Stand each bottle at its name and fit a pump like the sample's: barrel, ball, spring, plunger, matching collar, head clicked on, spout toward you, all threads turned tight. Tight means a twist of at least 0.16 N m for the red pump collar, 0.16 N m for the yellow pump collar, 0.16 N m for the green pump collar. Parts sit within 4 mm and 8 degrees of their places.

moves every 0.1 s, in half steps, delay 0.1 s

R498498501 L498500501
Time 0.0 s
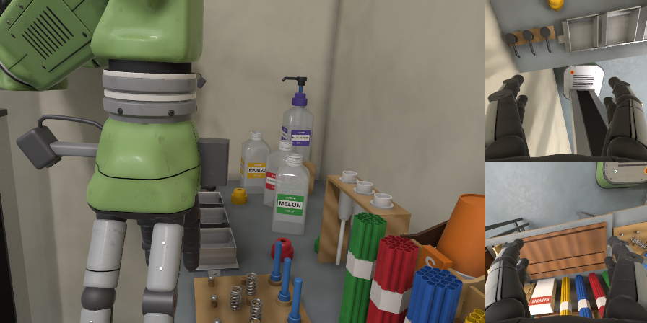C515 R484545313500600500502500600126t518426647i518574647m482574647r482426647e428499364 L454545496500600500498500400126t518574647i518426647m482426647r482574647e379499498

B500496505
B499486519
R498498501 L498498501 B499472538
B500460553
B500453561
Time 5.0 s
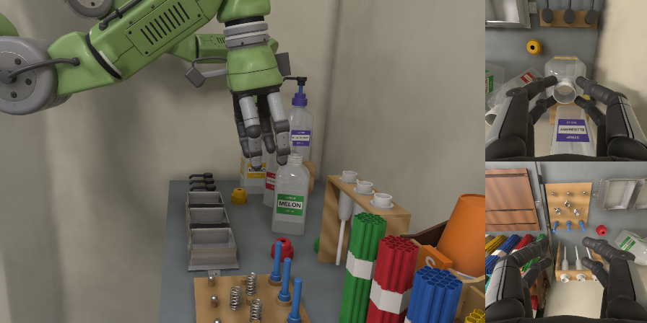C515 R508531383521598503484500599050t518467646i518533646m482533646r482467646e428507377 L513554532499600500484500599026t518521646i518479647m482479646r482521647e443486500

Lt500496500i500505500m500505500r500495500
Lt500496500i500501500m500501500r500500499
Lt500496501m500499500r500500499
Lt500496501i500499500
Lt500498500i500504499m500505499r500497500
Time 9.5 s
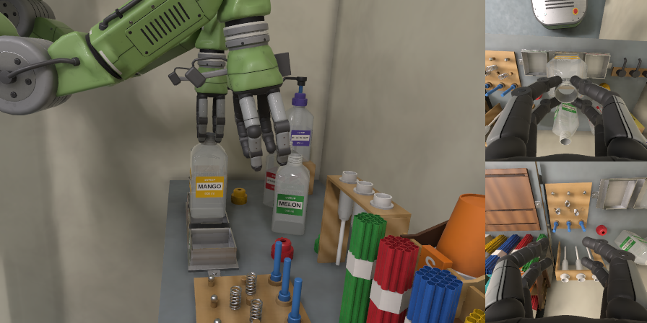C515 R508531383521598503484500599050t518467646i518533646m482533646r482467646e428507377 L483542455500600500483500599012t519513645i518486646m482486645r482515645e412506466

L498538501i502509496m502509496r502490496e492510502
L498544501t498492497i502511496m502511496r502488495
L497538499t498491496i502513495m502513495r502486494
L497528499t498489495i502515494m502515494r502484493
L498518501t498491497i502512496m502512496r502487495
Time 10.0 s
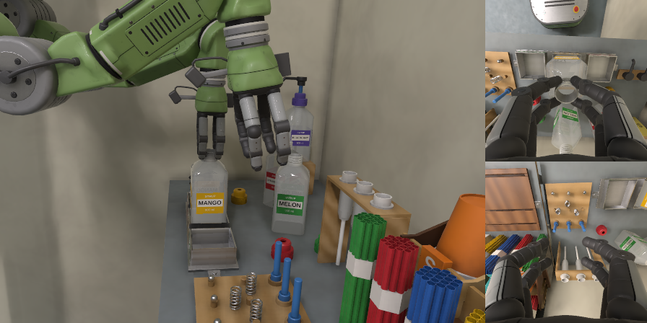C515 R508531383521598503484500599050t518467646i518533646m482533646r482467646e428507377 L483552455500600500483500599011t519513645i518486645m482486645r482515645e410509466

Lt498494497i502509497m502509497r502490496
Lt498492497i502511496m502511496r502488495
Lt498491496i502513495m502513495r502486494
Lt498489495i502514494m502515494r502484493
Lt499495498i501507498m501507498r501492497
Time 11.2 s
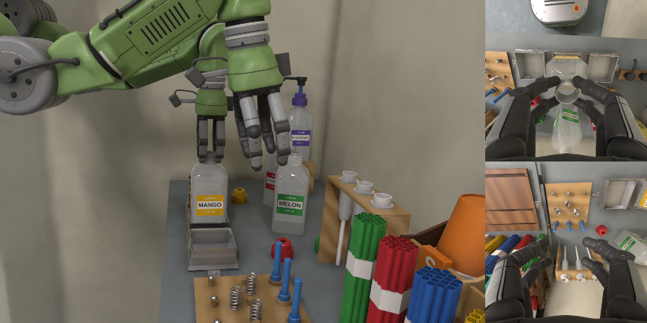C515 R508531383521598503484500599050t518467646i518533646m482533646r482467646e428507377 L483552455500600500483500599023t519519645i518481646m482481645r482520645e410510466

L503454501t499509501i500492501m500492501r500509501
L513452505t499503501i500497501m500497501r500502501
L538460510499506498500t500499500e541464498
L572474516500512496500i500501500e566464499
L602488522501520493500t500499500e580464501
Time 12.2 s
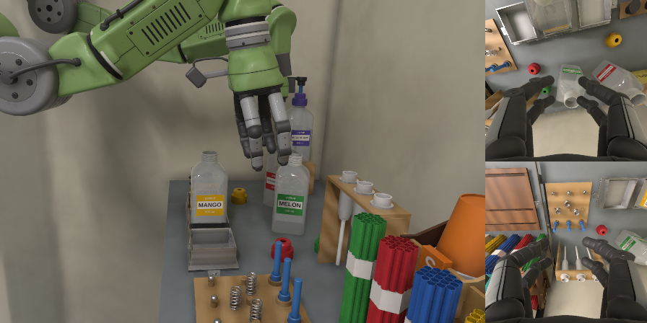C515 R509531383521598503484500599050t518467646i518533646m482533646r482467646e428507377 L525541463507600499510500600036t518526647i518474647m482474647r482526647e444488468

L558498514
L525496506
hold
hold
hold
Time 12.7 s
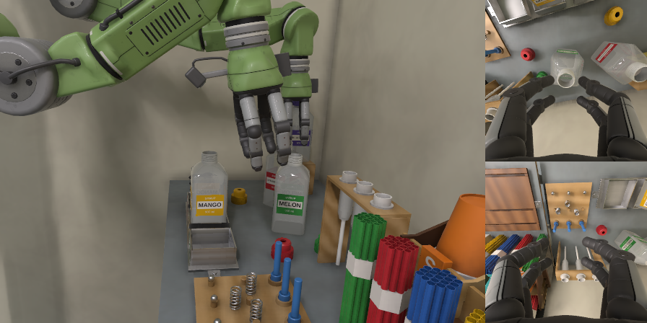C515 R508531383521598503484500599050t518467646i518533646m482533646r482467646e428507377 L533541465509600499510500599036t518526647i518474647m482474647r482526647e450481468

L496500502
hold
L496502502
L496500502
hold
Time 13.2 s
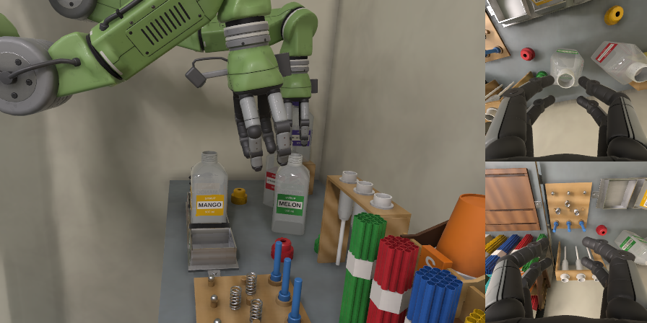C515 R509531383521598503484500599050t518467646i518533646m482533646r482467646e428507377 L533542465509600499510500599036t518526647i518474647m482474647r482526647e450481469

hold
L496512502
L496528502
L498538501
L498540501t500497500i500503500m500503500r500497500
L496538500t500495500i500505500m500506500r500495500
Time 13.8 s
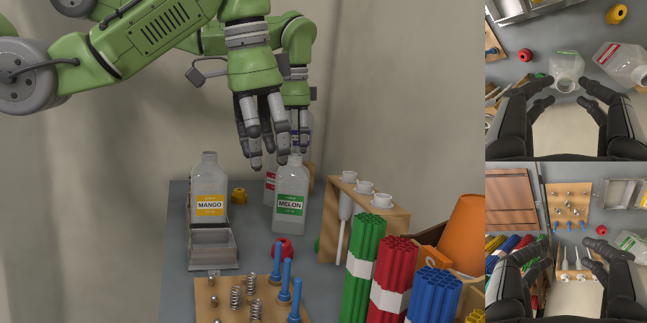C515 R508531383521598503484500599050t518467646i518533646m482533646r482467646e428507377 L533548465509600499510500599036t518526647i518474647m482474647r482526647e450482469

L496532500t500495500i500505500r500495500
L496518502t500495500i500505500m500506500r500495500
Lt500495500i500505500m500506500r500495500
Lt500495500i500502500m500506500r500495500
Lt500495500i500499500m500506500r500495500
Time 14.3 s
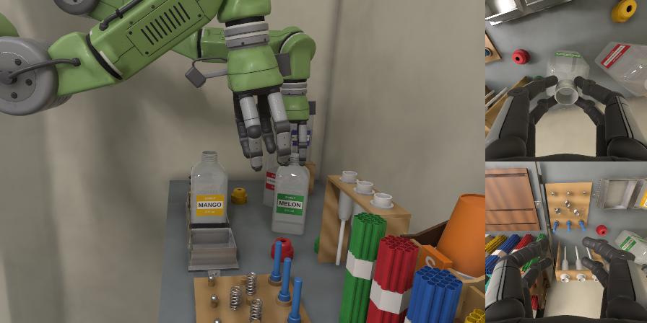C515 R508531383521598503484500599050t518467646i518533646m482533646r482467646e428507377 L533554465509600499510500599022t518518647i518480647m482482647r482520647e450483469

Lt500498499i500505498m500505498r500496498
Lt500493497i500513496m500512495r500489496
Lt500489495i500521492m500519491r500482492
Lt500487494i500522491m500520491r500480491
Li500521492m500517493
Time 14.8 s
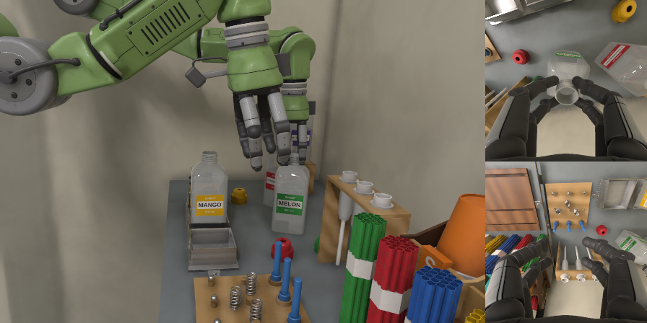C515 R508531383521598503484500599050t518467646i518533646m482533646r482467646e428507377 L533554465509600499510500599018t519516646i518482646m482486646r482517646e450483469

Li500515495m500517493r500482493
L497494499t499493497i500508497m500511496r500488496
L496480500i500509497
L495464498
L487452482500496500500
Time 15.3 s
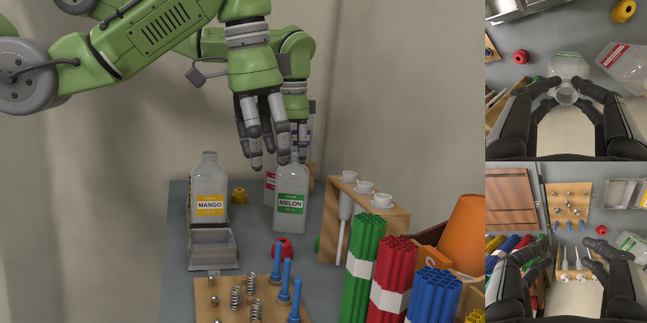C515 R509531383521598503484500599050t518467646i518533646m482533646r482467646e428507377 L533552465509600499510500599014t519515645i518485645m482486646r482516646e450483469

L474448461501492502500t499492497i500511496m500513495r500487495
L460448435501488502500t499490496i500513495m500515494r500485494
L446454413501484502500t499489496i500515494m500516493r500483493
L435464403501482502500t499488495m500517492r500482492
L425474405499480503500r500482493
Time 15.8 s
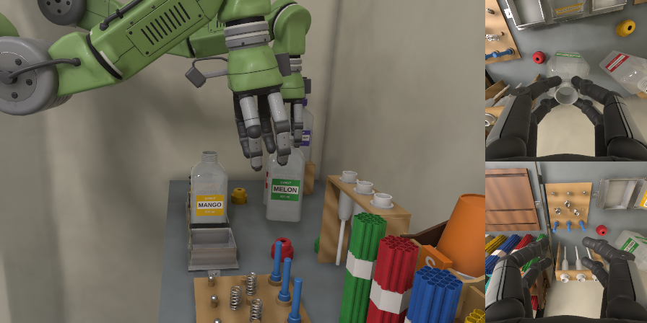C515 R508531383520598503484500599050t518467646i518533646m482533646r482467646e428507377 L524539449509600500500499600014t519515646i518485645m482486646r482516646e441489460

L412486416499480503500
L401496426499480503500
L391506442499480503500
L390512458499482503500
L405514473500488504500
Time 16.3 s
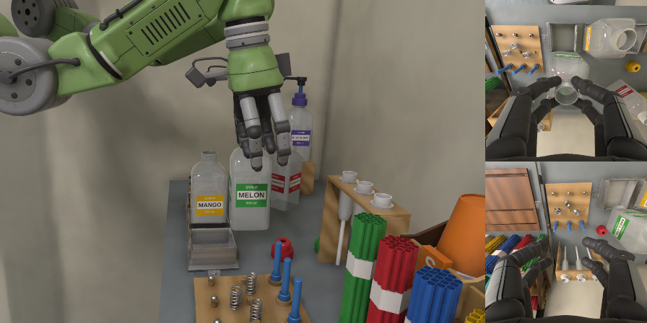C515 R508531382520598503484500599050t518467646i518533646m482533646r482467646e428507377 L500538430508600501482500598014t519515646i518485645m482486646r482516646e423500454

L427512487500492504500
L459508493i501516493m501517493r501483493
L484504499
hold
hold
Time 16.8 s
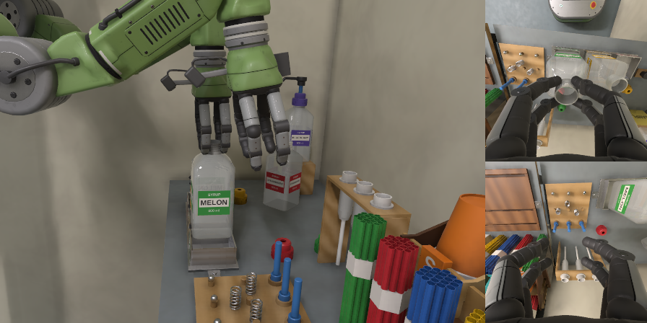C515 R508531383521598503484500599050t518467646i518533646m482533646r482467646e428507377 L487540427506600502477500597013t519515646i518486645m482486646r482516646e416503454

L498504501500502500500
L498510501500504500500
L498522501
L498532501
L498542501
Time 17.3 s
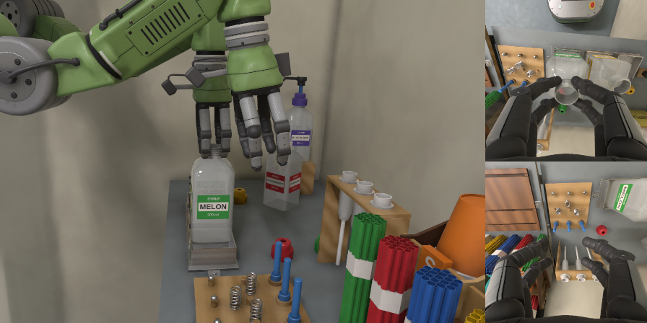C515 R508531383521598503484500599050t518467646i518533646m482533646r482467646e428507377 L487544426505600502479499598013t519515645i518486645m482486646r482516646e416505455

L496548500
L489558501
L487566500t500491498i500512496m500514494r500486494
L504500498500500500500t500496501i500505500m500507498r500493498
L504502498
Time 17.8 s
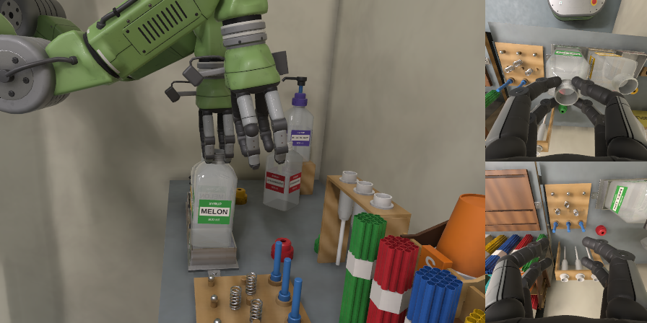C515 R508530383521598503484500599050t518467646i518533646m482533646r482467646e428507377 L489544427506600501479500598014t519515644i518485643m482486646r482516646e419504454

L506504499
Lt499494498i500508498m500509497r500491497
Li500510497m500511496r500489496
Lt499493497i500511496m500512495r500488495
L490498503t499492496i500512495m500513494r500487494
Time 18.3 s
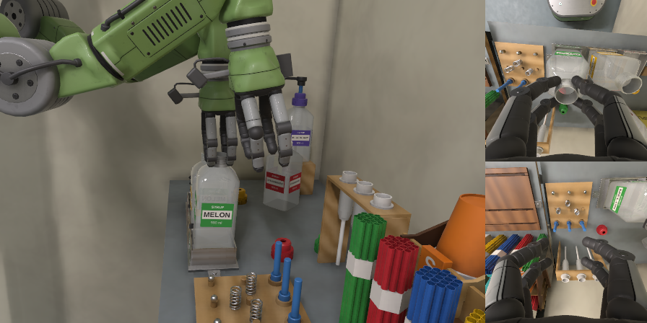C515 R508531382521598503484500599050t518467646i518533646m482533646r482467646e428507377 L490545426506600501479500598015t519515646i518485645m482486646r482516646e418505454

L487502502498500496500t499491496i500513495m500514494r500486494
L487506502t499490496i500514494m500515493r500485494
L487508502t499489496i500515494m500516493r500484494
L490512503t499488495i500517493m500517492r500483493
L494516501
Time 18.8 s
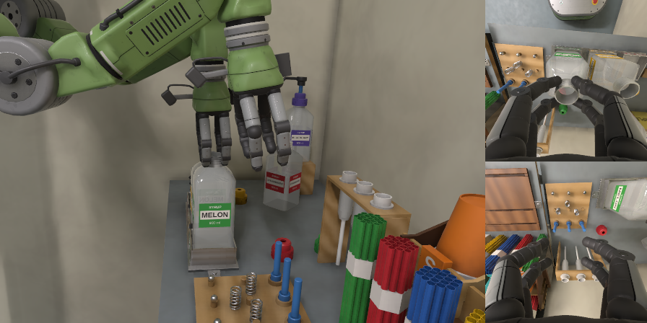C515 R509531383520598503484500599050t518467646i518533646m482533646r482467646e428507377 L487547426508600501479501598013t519515645i518486645m482487646r482516646e414507455

L498518501
L498518501
L498516501t499492497i500511496m500510496r500489496
L498512501
hold
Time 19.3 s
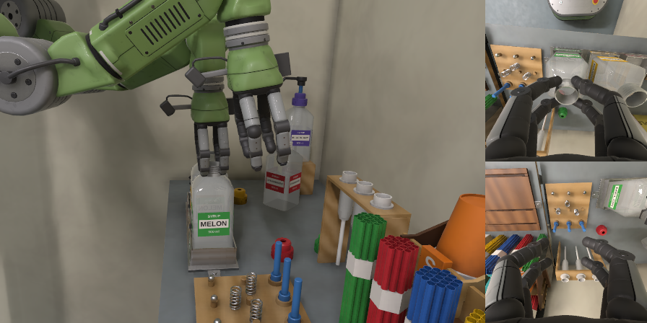C515 R508531383521598503484500599050t518467646i518533646m482533646r482467646e428507377 L487551426508600501479501598013t519515646i518486645m482486646r482516646e414509456

hold
hold
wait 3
L499498503
hold
hold
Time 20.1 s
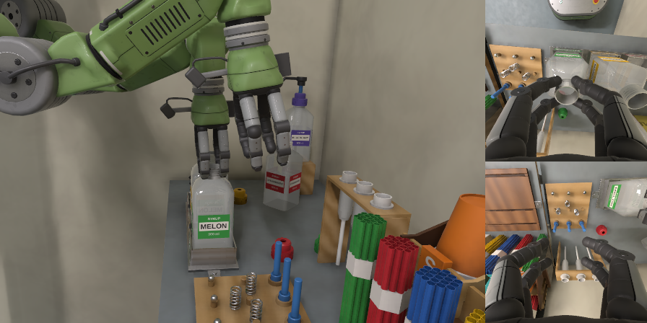C515 R508531383521598503484500599050t518467646i518533646m482533646r482467646e428507377 L487552426508600501479501598013t519515646i518486645m482486646r482516646e414509456

L496498502
hold
Lt499495498i500507497m500506498r500494498
L498496501t500499500i500501500m500501500r500499500
Lt500501500i500499500m500499500r500501500
Lt500502500i500499500m500499500r500501500
Lt500502500i500498500m500498500r500502500
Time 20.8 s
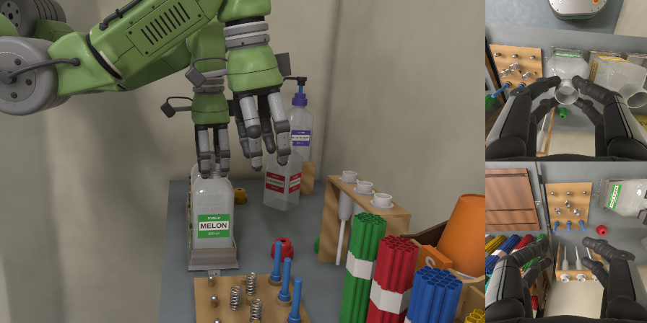C515 R508531383521598503484500599050t518467646i518533646m482533646r482467646e428507377 L487551426508600501479501598017t519517646i518484646m482484646r482518646e414509456

Lt500502500i500498500m500498500r500502500
L496490502t499508500i500492500m500490500r500508500
L496472502t499510500i500491500m500489500r500508500
L500458504t499506500i500493501m500492500r500505500
L504454513i500497501m500497500
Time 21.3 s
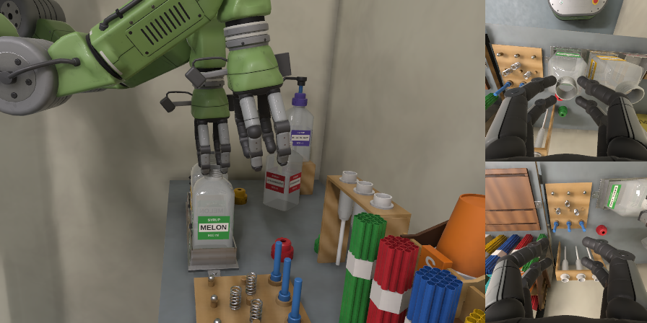C515 R508531383521598503484500599050t518467646i518533646m482533646r482467646e428507377 L487547427508600501479501598036t519526646i518475646m482474646r482526646e414507455

L515456535
L531462563
L547470586
L556480602
L561488611502498499500
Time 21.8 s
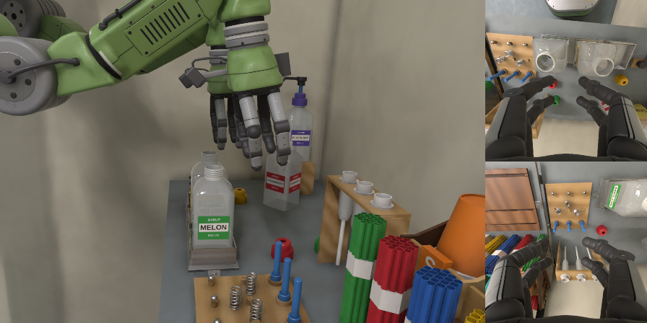C515 R508531383521598503484500599050t518467646i518533646m482533646r482467646e428507377 L497538444508600500479501598036t518526646i518474647m482474646r482526646e422502461

L561496611
L561498611503498496500
L560502609502494495500
L561504608502492490500
L561506608504490489500
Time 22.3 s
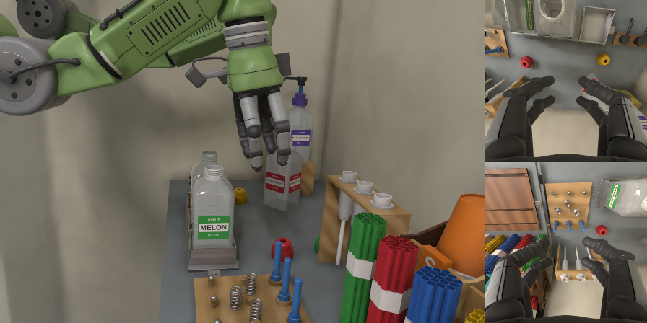C515 R508531383521598503484500599050t518467646i518533646m482533646r482467646e428507377 L514538474510599502475501597036t518526646i518474647m482474646r482526646e433497472

L561508608504490489500
L563508607504490489500
L559506598502492490500
L547502577501494493500
L530502552
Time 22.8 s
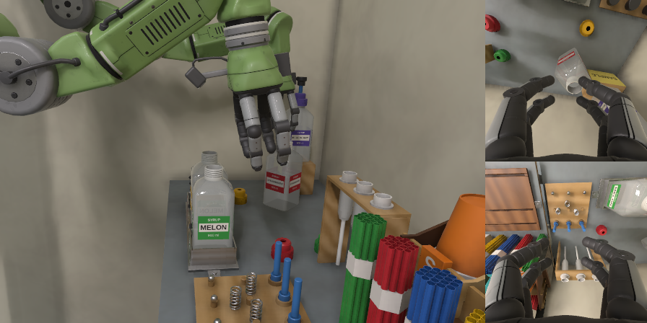C515 R509531383521598503484500599050t518467646i518533646m482533646r482467646e428507377 L530540500516599504468501595036t518526646i518474647m482474646r482526646e444488483

L511500522
L500498504
hold
hold
hold
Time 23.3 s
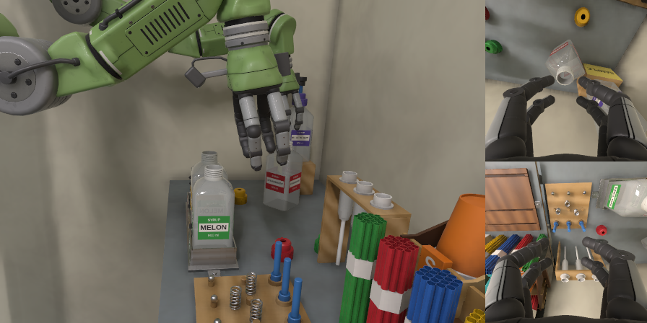C515 R508531383521598503484500599050t518467646i518533646m482533646r482467646e428507377 L532540503517598505468501595036t518526646i518474647m482474646r482526646e445487485

hold
L499500498
hold
L496498497
hold
hold
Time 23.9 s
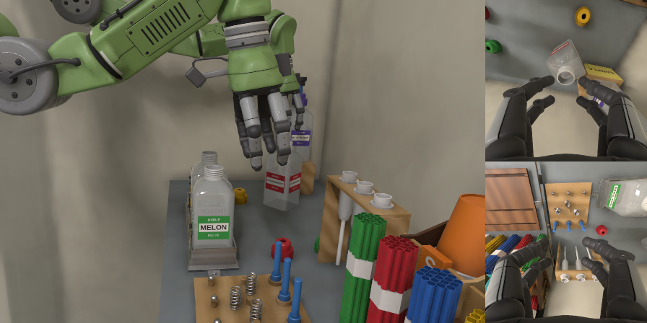C515 R508531383521598503484500599050t518467646i518533646m482533646r482467646e428507377 L532541503517598505468501595036t518526646i518474647m482474646r482526646e445487485

L499514498
L499530498503500501500
L499540498
L500542500t500498500i500503500m500502500r500498500
L497542499500500500500t500496500i500505500m500504500r500495500
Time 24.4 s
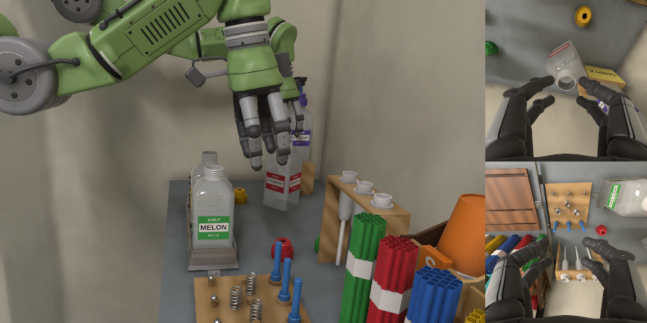C515 R508531383521598503484500599050t518467646i518533646m482533646r482467646e428507377 L532547503517598506468500595036t518526646i518474647m482474646r482526646e446488484

L496536500i500505500m500504500
L496520500t500496500i500505500m500504500r500495500
Lt500496500i500505500m500504500r500495500
Lt500496500i500505500m500504500r500495500
Lt500496501i500506500m500504501r500501500
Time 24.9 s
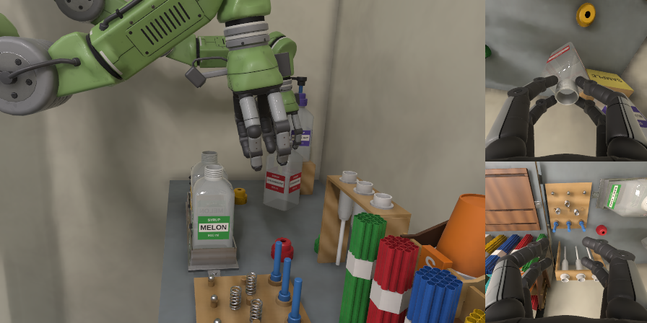C515 R508531383521598503484500599050t518467646i518533646m482533646r482467646e428507377 L532554503516598506468500595024t518520646i518480647m482479646r482520647e446488484

Lt500496501i500506500m500504501r500501500
Lt500496500i500507499m500505500
Lt500501499i500507499m500506499
Lt500501499i500507499m500501499
Li500507499
